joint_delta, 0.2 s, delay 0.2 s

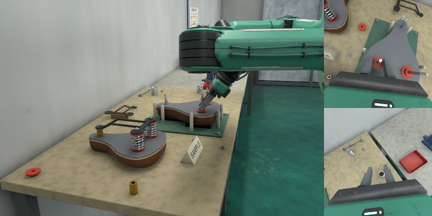R joints 96 69 -94 104 -122 69 61, 675 -473 191, 60 -22 -77, -35 -94 0, 34. L joints 92 21 -103 121 -129 93 114, 531 42 92, 58 12 -80, 20 -98 -1, 32. Torso joints 590. Base. Camera 283 1029 414, 37 -88 -31, -93 -38 -3

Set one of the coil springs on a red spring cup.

R499418479410508458477522 L542519543496561520471500 T498 B500500500
